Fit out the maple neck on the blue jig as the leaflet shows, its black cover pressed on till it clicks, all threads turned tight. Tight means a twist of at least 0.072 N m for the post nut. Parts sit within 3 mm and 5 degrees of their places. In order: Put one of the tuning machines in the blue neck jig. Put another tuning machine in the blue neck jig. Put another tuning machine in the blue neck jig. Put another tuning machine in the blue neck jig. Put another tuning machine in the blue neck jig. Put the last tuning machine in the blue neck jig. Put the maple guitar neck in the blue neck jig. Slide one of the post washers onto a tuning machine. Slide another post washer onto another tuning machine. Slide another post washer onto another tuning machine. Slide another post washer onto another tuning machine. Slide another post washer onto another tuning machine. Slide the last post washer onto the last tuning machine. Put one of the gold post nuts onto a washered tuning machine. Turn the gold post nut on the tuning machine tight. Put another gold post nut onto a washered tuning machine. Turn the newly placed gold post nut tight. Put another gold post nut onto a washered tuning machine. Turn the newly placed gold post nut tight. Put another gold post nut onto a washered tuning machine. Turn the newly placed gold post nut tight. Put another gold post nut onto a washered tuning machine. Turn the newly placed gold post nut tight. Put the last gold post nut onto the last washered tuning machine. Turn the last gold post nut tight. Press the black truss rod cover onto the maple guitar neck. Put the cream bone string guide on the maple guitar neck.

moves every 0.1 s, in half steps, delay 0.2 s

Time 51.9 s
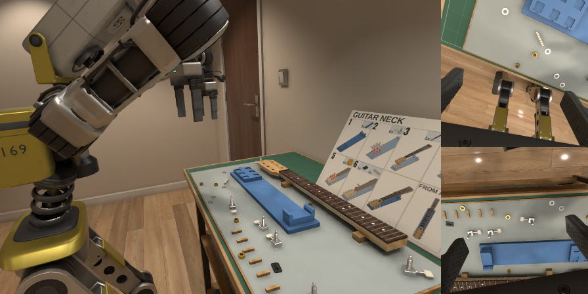C515 R476521410500600500456500590110e487478340 L483532493500600500544500410110e419491521

hold
B500500504
B500500516
B500500531
B500500545
R500500503 L497500503 B500500556
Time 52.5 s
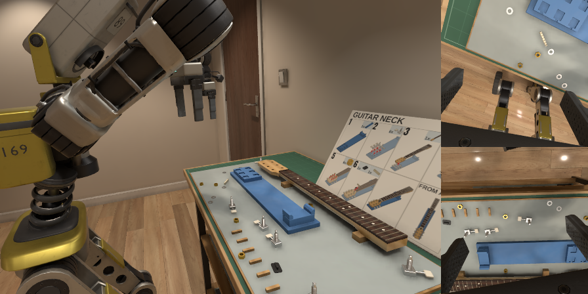C515 R476521413500600500453500588110e489478342 L481532496500600500547500412110e416491522

B500500564
R499500501 B500500568
B500500569
B500500567
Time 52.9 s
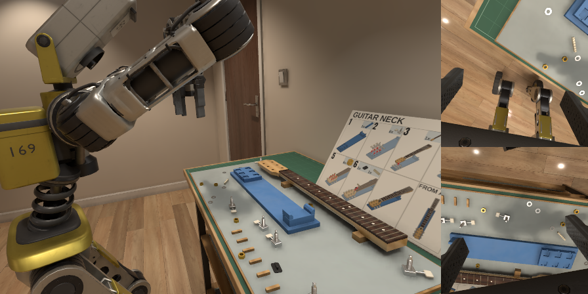C515 R473521428500600500438500578110e498478359 L463532511500600500562500421110e397491525

B500500561
B500500552
B500500540
R501500499 B500500526
